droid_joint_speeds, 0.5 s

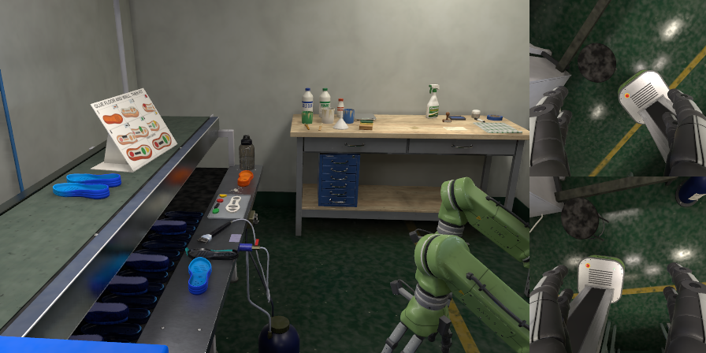R joints 5 -61 81 102 74 -156 147, 334 -194 207, 13 9 -99, 14 -99 -7, 126, tips 18 -74 147, 18 74 147, -18 74 147, -18 -74 147. L joints -18 -50 87 86 121 152 -173, 369 86 207, 10 -11 -99, -63 -78 2, 126, tips 18 74 147, 18 -74 147, -18 -74 147, -18 74 147. Torso joints 741. Base. Camera 396 910 869, 32 -89 -33, -94 -34 -1

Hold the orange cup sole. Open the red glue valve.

[-0.01, 0.00, 0.00, 0.00, 0.00, 0.00, 0.01, 0.00, 0.000, 0.000, 0.000, 0.000, 0.000, 0.000, 0.000, 0.000, 0.000, 0.000, 0.000, 0.000, 0.01, 0.00, 0.00, 0.00, 0.00, 0.00, -0.01, 0.00, 0.000, 0.000, 0.000, 0.000, 0.000, 0.000, 0.000, 0.000, 0.000, 0.000, 0.000, 0.000, 0.000, 0.083, -0.291, 0.068]
